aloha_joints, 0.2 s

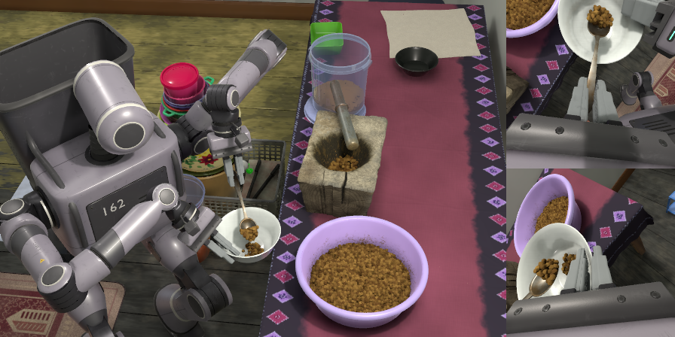R joints 99 6 -77 106 -123 82 101, 436 100 168, 63 40 -66, 15 -90 -40, 11. L joints -10 129 57 122 -47 84 39, 309 211 249, 30 -11 -95, -36 -93 -1, 13. Torso joints 118. Camera 1407 -470 1492, -61 40 -68, 59 80 -5
[-0.178, 2.245, 0.992, 2.134, -0.816, 1.458, 0.676, 0.14, 1.729, 0.108, -1.349, 1.852, -2.141, 1.436, 1.762, 0.11, 0.118]

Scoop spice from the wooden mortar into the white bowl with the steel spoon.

[-0.176, 2.244, 0.993, 2.136, -0.816, 1.458, 0.677, 0.00, 1.727, 0.110, -1.346, 1.855, -2.142, 1.434, 1.765, 0.00, 0.118]
